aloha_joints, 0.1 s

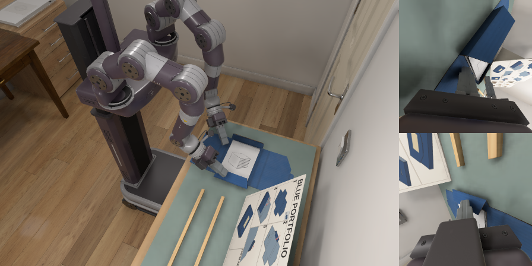R joints 1 58 33 107 1 -70 90, 478 -203 51, 79 -4 -61, -61 2 -79, 0. L joints -23 53 50 86 -21 -61 -94, 429 -45 27, 55 -58 -60, 41 -44 80, 0. Torso joints 846. Base. Camera 624 -752 1012, -25 57 -79, 93 38 -2
[-0.403, 0.929, 0.870, 1.496, -0.369, -1.071, -1.643, 0.00, 0.022, 1.009, 0.579, 1.871, 0.021, -1.229, 1.574, 0.00, 0.846, 0.000, 0.000, 0.000]

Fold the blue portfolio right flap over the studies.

[-0.405, 0.939, 0.865, 1.486, -0.367, -1.056, -1.642, 0.00, 0.057, 1.030, 0.579, 1.849, -0.012, -1.225, 1.563, 0.00, 0.845, 0.000, 0.000, 0.000]
